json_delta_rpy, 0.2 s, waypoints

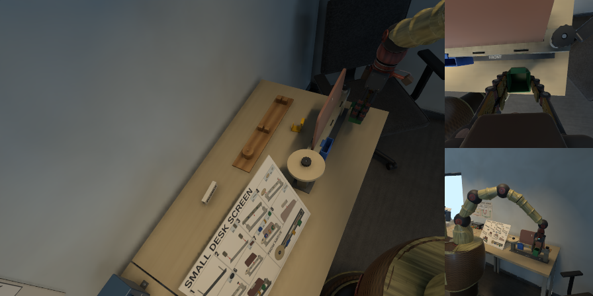R 382 -548 131, 12 15 -98, 1 -99 -15, 49. Base. Camera 327 231 929, 43 -42 -80, -83 -53 -18

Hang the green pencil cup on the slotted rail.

{"arm": {"position": {"x": 2.2, "y": -5.0, "z": 0.8}, "rotation": {"roll": 0.1, "pitch": -0.3, "yaw": -0.1}, "grip": 0.29}, "base": {"forward": 0.0, "left": 0.2, "turn_left": 0.0}}
